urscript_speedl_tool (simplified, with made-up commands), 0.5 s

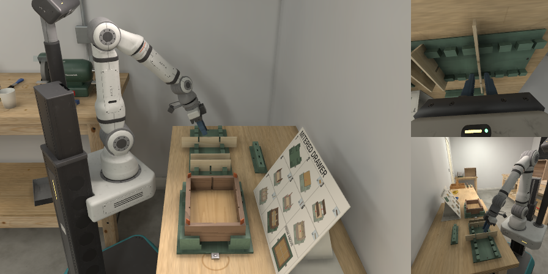R 1 787 1481, 41 91 1, -2 0 100, 22. Camera 1717, 0 48 88, 100 -1 0

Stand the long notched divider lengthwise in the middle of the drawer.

speedl(in_tool([-0.001, 0.001, 0.046, 0.01, 0.00, 0.00]), a=5)
rq_move(211)
